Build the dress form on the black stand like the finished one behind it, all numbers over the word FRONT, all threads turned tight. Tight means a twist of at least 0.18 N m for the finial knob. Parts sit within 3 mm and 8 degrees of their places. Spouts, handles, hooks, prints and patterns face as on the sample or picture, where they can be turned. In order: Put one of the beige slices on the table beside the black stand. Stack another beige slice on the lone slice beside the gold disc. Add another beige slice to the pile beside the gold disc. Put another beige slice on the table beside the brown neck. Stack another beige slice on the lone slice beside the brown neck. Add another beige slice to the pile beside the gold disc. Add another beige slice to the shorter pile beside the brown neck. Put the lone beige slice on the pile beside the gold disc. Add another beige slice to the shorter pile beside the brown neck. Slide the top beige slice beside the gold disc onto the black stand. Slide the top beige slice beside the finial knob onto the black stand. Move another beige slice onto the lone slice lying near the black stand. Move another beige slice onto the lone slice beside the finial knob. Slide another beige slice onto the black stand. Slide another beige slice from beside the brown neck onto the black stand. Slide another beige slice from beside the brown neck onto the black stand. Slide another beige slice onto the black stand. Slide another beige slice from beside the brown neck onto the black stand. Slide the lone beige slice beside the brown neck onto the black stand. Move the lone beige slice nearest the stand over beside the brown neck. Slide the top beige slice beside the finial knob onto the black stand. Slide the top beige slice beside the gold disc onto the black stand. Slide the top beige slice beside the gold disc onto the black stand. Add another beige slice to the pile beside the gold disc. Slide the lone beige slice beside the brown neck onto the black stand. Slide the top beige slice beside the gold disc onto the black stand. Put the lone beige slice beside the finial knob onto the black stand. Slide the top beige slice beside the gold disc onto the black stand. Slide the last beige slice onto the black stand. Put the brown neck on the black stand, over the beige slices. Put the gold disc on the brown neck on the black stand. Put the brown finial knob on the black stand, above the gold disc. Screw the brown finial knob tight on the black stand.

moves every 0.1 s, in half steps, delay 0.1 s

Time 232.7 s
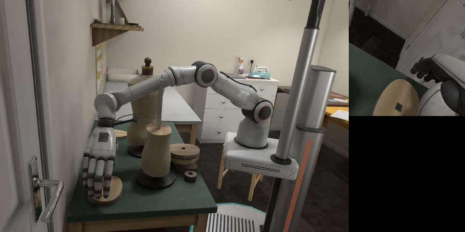C518 R451638459501600500508500400136t521468665i530664667m506666667r483667662l461659637e536542524

Rt500499500m500501500
hold
hold
R504512501
R504528500
R503536499
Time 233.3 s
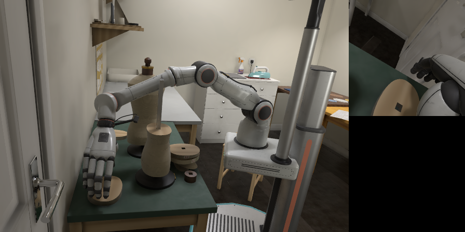C518 R451638459501600500508500400136t521467665i530666666m506666667r483667662l461659637e535542524

R502532501
R502522501
R502510501
R504502501
hold
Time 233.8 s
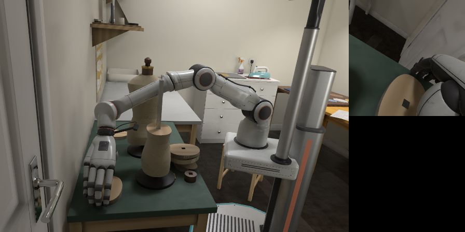C518 R451646459501600500508500400136t521467665i530666666m506666667r483667662l461659637e534545523

hold
hold
Rt500505503i500493504m500494504r500495504l499485510
Rt500512507i500488508m500488508r500489508
Rt500512507i500488508m500487508r500488508
Rt500509505i500488507m500488507r500488507l499497502
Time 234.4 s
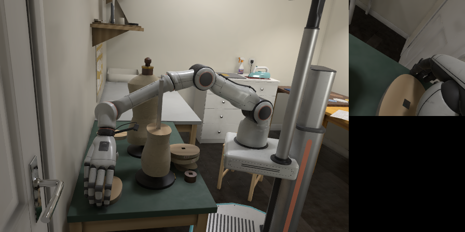C518 R451646459501600500508500400136t521472668i530660670m506661671r483662665l461645647e534545524

Rt500498499i500498501m500500499r500494504l499507496
R501500503t500510501i500492502m500498499
Rt501526504i499485503m500494499
Rt501539506i499479505m500490501
Rt500534506i499476506m500488502
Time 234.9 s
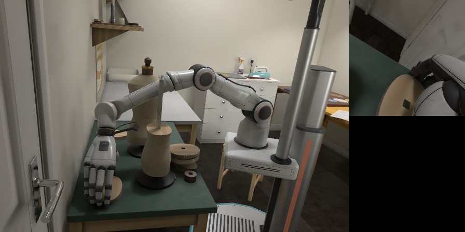C518 R451646459501600500508500400136t522478671i530656673m506656674r483651672l461644647e534545524

Rt499534505i499471508m500482504r500497500l499502499
hold
Rr500493502
hold
hold
hold
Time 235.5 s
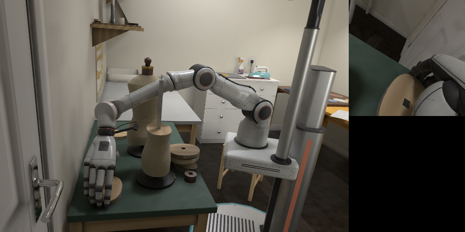C518 R451646459500600501508501400136t522480672i530657673m505656674r482649673l460646647e534545523

hold
R502482501t498535504m501483503r501496501
R503460503498502499500
R503426510500514496500
R504404517502526490500t496534503i499471508
R506404517505532487500
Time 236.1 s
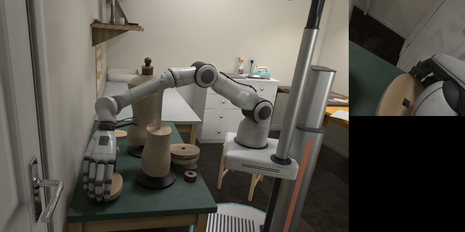C518 R451638459502600501504501400136t523481673i530658672m506657674r482650673l460646647e536541524

R509416516507534488500
R510428512507534488500t495532503i499469508m501481503r501493501
R512430509507536488500
R515430501507540486500
R517426496509542486500
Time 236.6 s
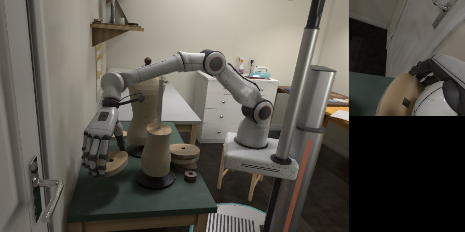C518 R454617463515599504472508404136t522482674i531659672m506658674r483650673l460646647e544528527

R521430489511544487500
R526440482511544489500t495531502i498468508
R530452477512546490500
R533462474512546490500
R537474469512546492500
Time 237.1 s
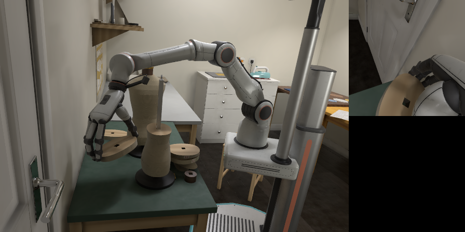C518 R459602460527596504440520422136t522482674i531659672m506658674r483650672l460646647e553519526

R542486467514544492500
R547496466514544492500
R549504465513546494500
R552510464512546496500t495530502m501480503
R554514465510544495500
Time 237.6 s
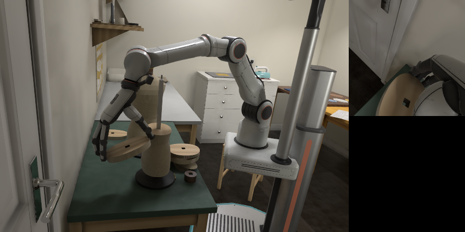C518 R470598452536593501415533458136t522482674i531659672m506658674r483650672l460646647e562514521

R556518463510546495500
R559518467512546496500
R561518469511546498500t494529502i498467508
R560518471511546498500
R560520476511546498500
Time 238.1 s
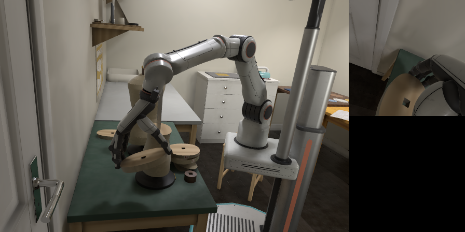C518 R486603441538592493408538507136t522482674i531659672m506658674r483650672l460646647e570512515

R561522480511546498500
R561524484511546500500
R560524488511546500500
R559526496511546500500
R557528502511546500500
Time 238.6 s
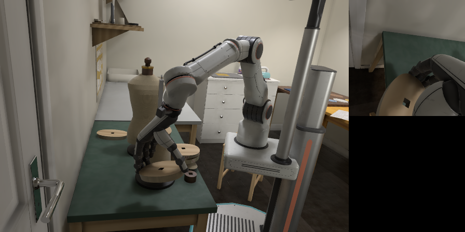C518 R501609435532594486420535550136t521482674i531659672m506658674r483650672l460646647e575513509

R555530508512546502500t495528502r502492502
R553530513512546502500
R554534522513548500500
R550534525512546502500
R548534531512546502500
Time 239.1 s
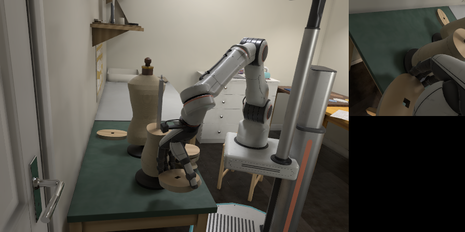C518 R515617437522596483450526582136t521482674i531658672m506658674r483650672l460646647e578514504

R547534535512546502500
R546536536514546503500
R546536538513546505500t495527502i497466508r501491502
R546534538513546505500
R544534536513546505500
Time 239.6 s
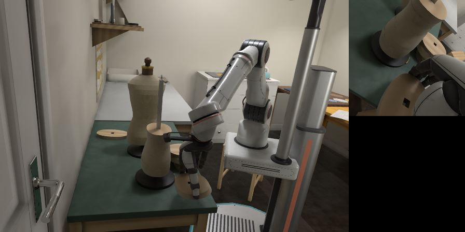C518 R526627446510599487489514598136t521482674i531658672m506658674r483650672l460646647e579515502

R547538535516546504500
R543540533515544506500
R533544527511534504500
R523546519507522503500
R511540511504512500500t495526502
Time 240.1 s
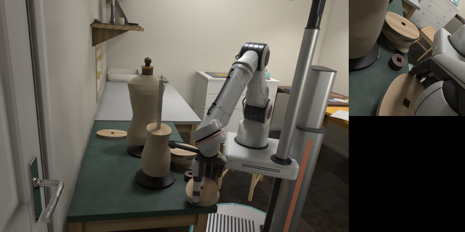C518 R537638455500600498529502596136t521482674i531658672m506658674r483650673l460646647e578518498

R505532504501504498500
R500518500
R501510503
hold
hold
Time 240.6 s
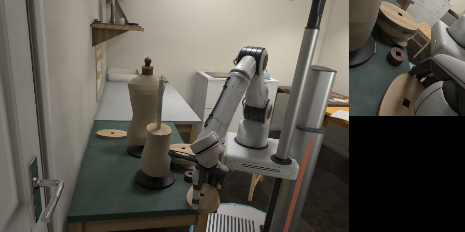C518 R538645457500600500534500594136t521482674i531658672m506658674r483650673l460646647e576521496

R500502500t496518502i498474507m500485502r501493502
Rt499506501i499492503m500495501r500498501
Rt500499500i500501500m500501500r500501500
Rt500499500i500501499m500501499r500502499
Rt500499500i500502498m500502498r500502498l500502499
Rt500500501i500502498m500503498r500503498l500503498
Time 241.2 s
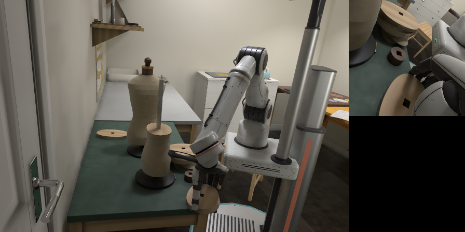C518 R538646457500600499534501594136t521478673i531660672m506659674r482652672l460646647e576521496

Rt500497499i500505496m500505496r500506497l500506496
Rt500488493i499508494m500509493r500510494l501507495
Rt500486491i499512490m500510490r500508494l500514490
Rt501491492i499508493m500509492r500508493
Rt499498496i500502497m500503496r500507495
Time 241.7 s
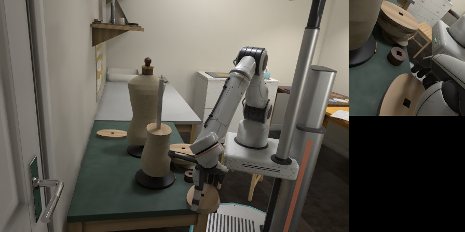C518 R538646457500600500533500594136t521465666i530671663m506670664r482662665l461654641e576521496

Rt500501499i500497502m500499501l499506495
Rt500501500i500496503m500496503l499506495
Ri500496503m500496504
Ri500497502m500497503
hold
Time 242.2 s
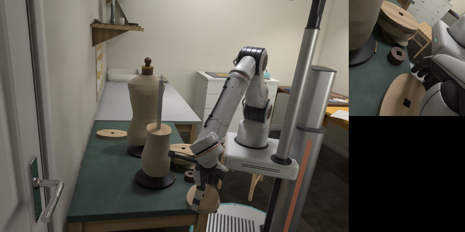C518 R538646457500600500533500594136t521466664i530668664m506668665r482668661l460663634e576521496

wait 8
R499500502
hold
hold
hold
R501472503
R501448503
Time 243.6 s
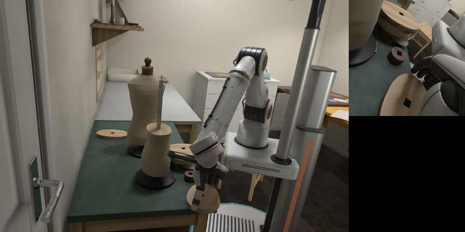C518 R538646457500600500533500594136t521466664i530666665m506667666r482668661l460664633e576522496

R501448503
R501466503
R499484502
hold
hold
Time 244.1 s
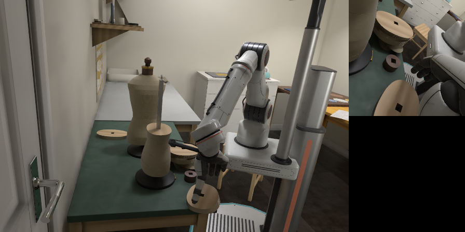C518 R538636457500600499533501594136t521466664i530666665m506667666r482668661l460664633e578517499

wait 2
Rt500502502i499498503m500490502r500498501
Rt504507506i496492507m499454500r499474504l500491507
Rt498514509i493486509m501410472r501414489l503448518
Rt498516509i493483509m503411444r503398452l509403494
Rt502512506i496489505m503446444r504425431l510405449
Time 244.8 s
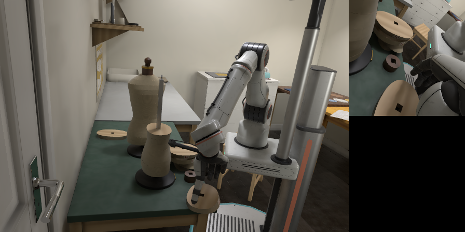C518 R538636457500600499533500594136t523470667i527662669m505636668r482651665l460657639e578518499

Rt502506503m502483467r502473447l505448434
Rt501502501m501497487r501496477l502488461
Rt498500500r501500494l501500490
Rr501500497l501500497
Rl501500497
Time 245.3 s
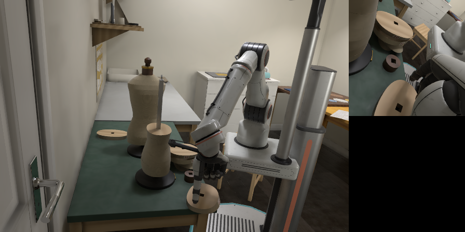C518 R538636457500600500534500594100t522484675i522649676m509562606r486557596l469554589e578518499

R500492511498496499500t500505501i500494502l500501496
R497480526496490499500
R490460550493482497500t500505501
R485444574489472496500
R482438589485468494500
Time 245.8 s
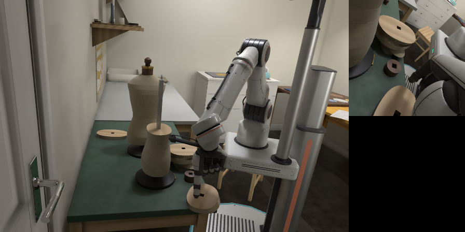C518 R537632462502600496526503596092t522489676i522643678m509562605r486557594l469555585e580513505

R482440594485466494500
R482448594486466497500
R482456594488466498500
R479466597488466498500
R479474597488466498500
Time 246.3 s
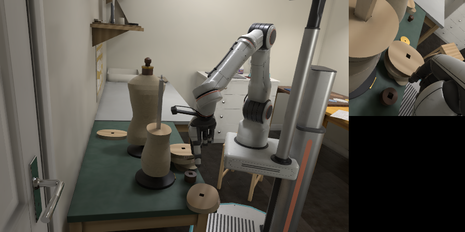C518 R532618485509598482495518598091t522490676i522643678m509562605r486557594l469555585e593498532

R480482599488466498500
R479486601488468498500
R479490603487468500500
R479494603487466501500
R479496603489466502500
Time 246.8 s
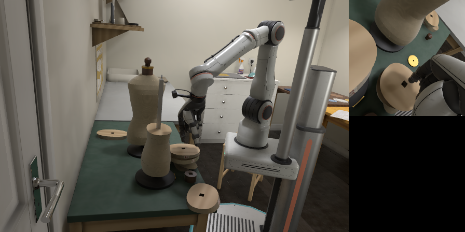C518 R527613511520594473466533588091t522490676i522643678m509562605r486557594l469555585e609494549

R476496604489466502500
R474496604489466502500
R472498603489466502500
R471502600490466505500
R468502597489466507500
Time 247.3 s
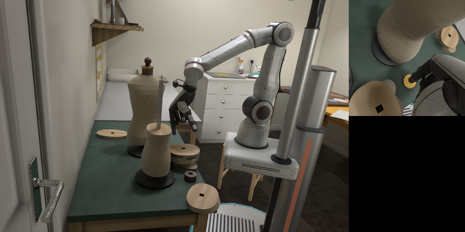C518 R521612538530590467440544567091t522490676i522643678m509562605r486557594l469555585e618495551

R467502594489466507500
R464504591491466507500
R462508586490468509500
R460508583489468511500
R459508583489466511500
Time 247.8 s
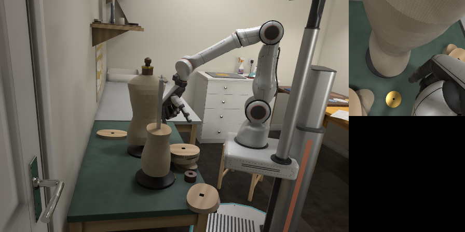C518 R512613562536587467421547538091t522490676i522643678m509562605r486557594l469555585e607494551

R457510580489466511500
R457512576487468512500
R456512573487468512500
R458514574488468515500
R458516572488468515500
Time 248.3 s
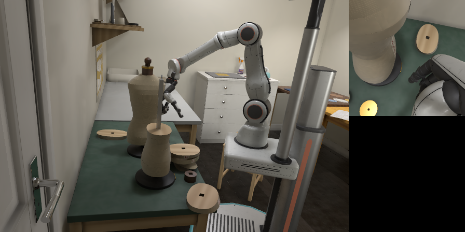C518 R501616582538587468409542505091t522490676i522643678m509562605r486557594l469555585e587498563

R461516571488468515500
R463518570488468515500
R465518570487470517500
R465518570487470517500
R466518568487470519500
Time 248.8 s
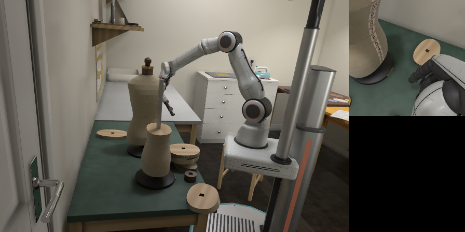C518 R489621602536588469408528473091t522490676i522643678m509562605r486557594l469555585e570510580

R467520567487470519500
R468520569489470519500
R469522567489470517500
R471528560490474515500
R478534547491480514500
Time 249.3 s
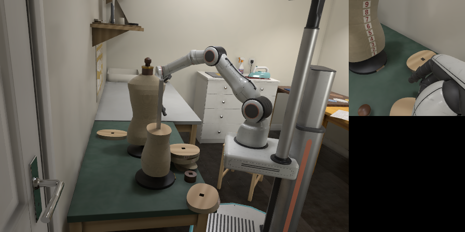C518 R480626619530590468416509447091t522490676i522643678m509562605r486557594l469555585e557531599

R487532529495486509500
R493526512497494503500
R499516504499498502500
hold
R501500498
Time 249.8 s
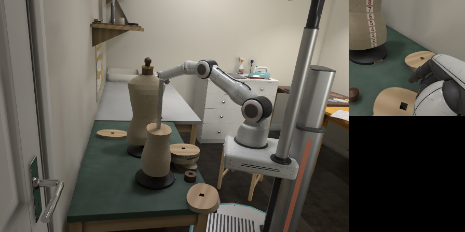C518 R475634628527590466424499435091t522490676i522643678m509562605r486557594l469555585e551548607

hold
hold
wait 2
R501496496
hold
hold
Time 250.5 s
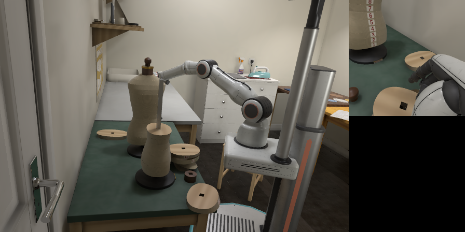C518 R475634628527590467424499435091t522490676i522643678m509562605r486557594l469555585e551547606

R503498499
hold
R503500499t500504500i500497500
R501510498t500509500i500491500
R498522499500498500500t500512500i500488500
R498526499t500512500i500489500
R501524498t499512500i499489500
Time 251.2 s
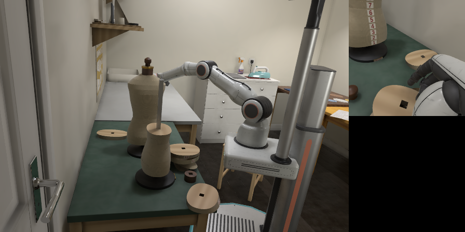C518 R475637628527590467424499435078t522499677i522634678m509562605r486557594l469555585e551549607

R503514499t499502500i499496500
R503510499t500515501i501487501m500500498r500500498l501500498
R501506498t501531500i502471500m500499495r500500496l501501496
Rt502544496i503458497r500500496
Rt502543496m500500495r500500496l501501496
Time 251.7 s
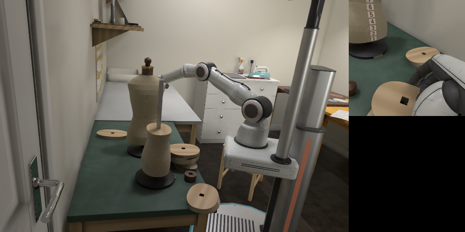C518 R475641628527590467424499435067t522506677i522627678m509562602r486557591l470556582e550551607

Rt503544495i503457495m500500496r500500496l501501496
R503496499m500500496r500500496
R503480497t503540495m500500496r499501496l500501497
R504456495m500500496r499501496l500501497
R509426482500502500500m500500496r500501496l500501497
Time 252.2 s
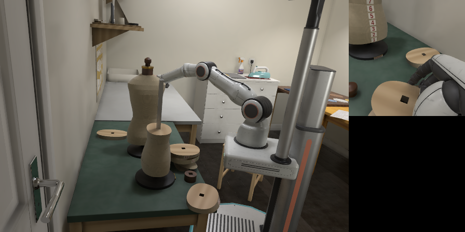C518 R475640628527590467424499435063t522510677i522626678m509562596r486557586l470557577e550550607

R517406470500504500500m500500496r500501496l500501497
R524398458500506500500
R526400452501508498500m500501497r499502498l500501498
R528402448499508497500
R530402447498508499500
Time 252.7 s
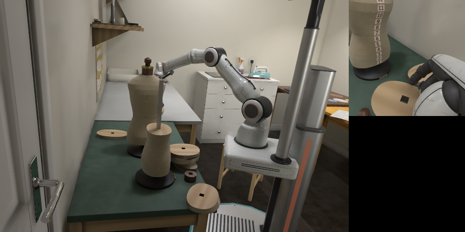C518 R480614618525591466421499439063t522509677i522626678m509562590r486559581l469559573e558530598

R531404445498508499500m500501499r500502499
R531404445498508499500
R530404447499508497500
R530404447498508499500
R531404445498508499500
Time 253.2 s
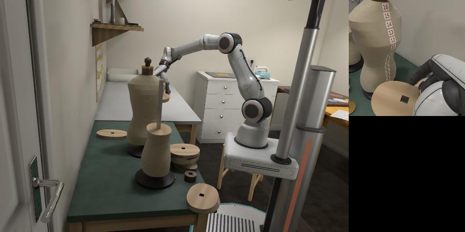C518 R488589604522591464416499446064t522509677i522626678m509564589r486561580l469559572e572510584

R533406446498508499500
R533406446498508499500
R532406442498508499500
R532408437498508499500
R531414435498508499500
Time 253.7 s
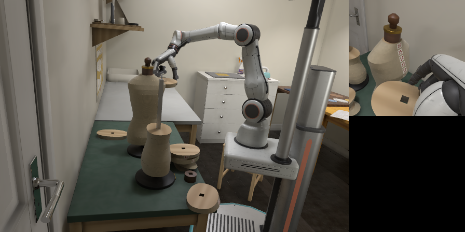C518 R496565589519591462412498453064t522509677i522626678m509564589r486561580l469559572e588499569

R528418429498510499500
R526422424498510499500
R523428417498508499500
R519436409500508500500
R510448405500508500500
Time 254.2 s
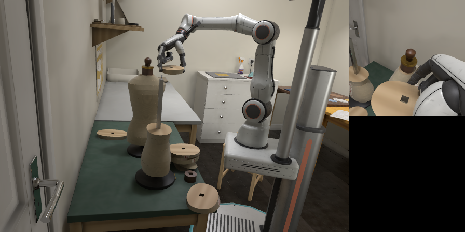C518 R503545569515591460408498461064t522509677i522626678m509564589r486561580l469559572e604495554

R504458399498508499500
R498466397498510499500
R495472394500510500500
R492476395500508500500
R489480393497508501500
